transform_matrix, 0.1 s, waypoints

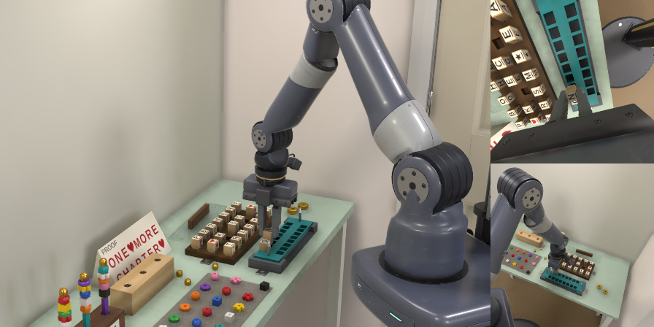R 193 -377 63, 0 0 -100, -67 75 0, 19. Base. Camera 940 1095 836, -40 -85 -35, -91 42 2
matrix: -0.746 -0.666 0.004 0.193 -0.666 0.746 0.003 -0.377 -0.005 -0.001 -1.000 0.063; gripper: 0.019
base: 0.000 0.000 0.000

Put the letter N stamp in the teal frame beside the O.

matrix: -0.748 -0.664 0.008 0.193 -0.664 0.748 -0.012 -0.376 0.002 -0.014 -1.000 0.044; gripper: 0.000
base: 0.000 -0.001 0.001
